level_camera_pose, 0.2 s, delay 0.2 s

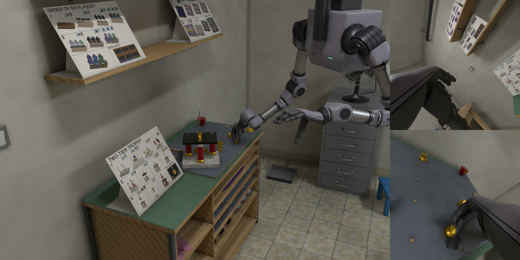R 227 940 2080, 0 100 0, -38 1 92, 36, tips 15 22 124, 23 72 126, 5 72 126, -11 40 66, -27 38 59. L 331 548 1282, -71 65 -26, 68 73 -1, 96, tips 15 12 123, 26 -105 124, 5 -106 125, -16 -106 122, -40 -102 103. Base. Camera 975, -2 38 92, 100 4 0
R557735770500600500462501592036t500500500i500500500m500500500r500500500l500500500 L583637570429565474568573499096t500500500i500500500m500500500r500500500l500500500 B500500500

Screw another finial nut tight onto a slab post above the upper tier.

R557737770500600500462500592036m500501500
